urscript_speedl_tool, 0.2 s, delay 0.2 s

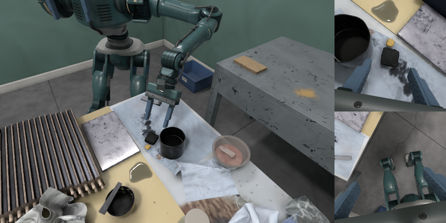R -325 199 662, 0 100 0, -98 0 19, 110. L -40 463 425, -27 83 -49, -88 -1 47, 64. Camera 532, 0 70 71, 100 0 0

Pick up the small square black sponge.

speedl(in_tool([0.000, 0.000, 0.000, 0.00, 0.00, 0.00]), a=5) # right
rq_move(0) # right
speedl(in_tool([0.000, 0.000, 0.101, 0.00, 0.00, 0.00]), a=5) # left
rq_move(135) # left
